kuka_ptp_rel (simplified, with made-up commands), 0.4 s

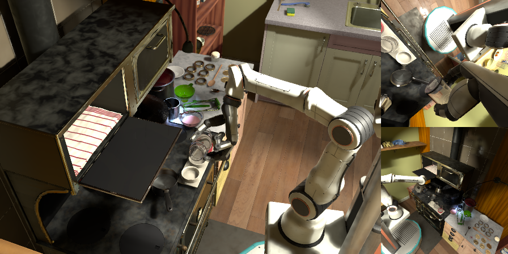R joints 38 -14 115 -3 105 100, 452 -110 1056, 76 38 -52, -63 28 -72, 60, tips 22 25 177, 34 107 178, 9 107 178, -14 61 80, -31 59 72. Torso joints 396. Base. Camera 323 899 2056, 12 -74 -66, -99 -17 0

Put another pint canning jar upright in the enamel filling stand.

PTP_REL {A1 12.61, A2 7.73, A3 6.09, A4 11.79, A5 0.42, A6 -13.36}
GRIP(45.4)
